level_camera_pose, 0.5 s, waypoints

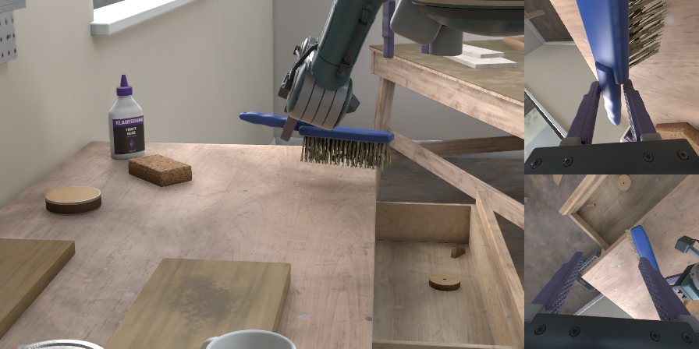R 257 215 1554, 0 100 0, -83 0 -55, 80. L 49 360 1586, -18 67 72, -36 64 -68, 32. Camera 449, 0 27 96, 100 1 0
R564554639500600500417500445080 L512590647482567572464564432032

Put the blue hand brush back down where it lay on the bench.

L500594651463567564485564424000
